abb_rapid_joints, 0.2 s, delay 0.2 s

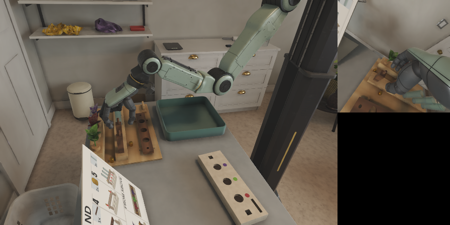R joints -29 30 88 -7 -83 11, 677 316 166, -1 -1 -100, 96 28 -1, 56, tips 20 19 148, 31 94 150, 8 93 149, -13 48 80. Torso joints 686. Base. Camera 459 975 671, 4 -83 -56, -100 -7 3
MoveAbsJ [-28.6,30.1,88.4,-7.5,-83.1,10.6], vmax, fine, tool0;
g_MoveTo 55.6;
Set_thumb [19.6,18.8,148.3];
Set_index [31.0,93.6,149.9];
Set_middle [7.8,93.5,149.4];
Set_ring [-13.5,48.3,79.7];
Set_torso [686.5];
Set_base [0.0,0.0,0.0];

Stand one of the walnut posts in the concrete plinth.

MoveAbsJ [-30.3,30.8,82.6,-8.2,-77.5,12.6], vmax, fine, tool0;
Set_thumb [19.8,18.8,148.3];
Set_index [30.9,93.9,149.5];
Set_base [-0.1,0.0,0.0];
